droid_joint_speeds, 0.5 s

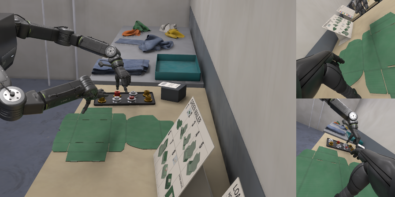R joints 45 44 -55 97 98 -54 -30, 489 -83 161, -17 34 -93, 43 87 24, 81, tips 13 -31 89, 18 110 90, 3 111 91, -11 111 88, -26 106 69. L joints 68 44 -81 71 111 -43 -50, 614 185 138, 7 -12 -99, -49 86 -14, 60, tips 13 11 103, 13 -88 104, 5 -37 63, -8 -33 56, -18 -33 50. Torso joints 792. Base. Camera 677 -1642 787, 4 93 -36, 100 -3 2

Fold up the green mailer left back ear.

[0.61, -0.10, -0.82, -0.18, 0.08, 0.18, -0.27, 0.00, 0.000, 0.000, 0.000, 0.000, 0.000, 0.000, 0.000, 0.000, 0.000, 0.000, 0.000, 0.000, 0.000, 0.000, 0.000, 0.00, 0.00, 0.00, 0.00, 0.00, 0.00, 0.00, 0.25, 0.000, 0.000, 0.000, 0.000, 0.000, 0.000, 0.000, 0.000, 0.000, 0.000, 0.000, 0.000, 0.000, 0.000, 0.000, 0.000, 0.000, 0.000, 0.000]
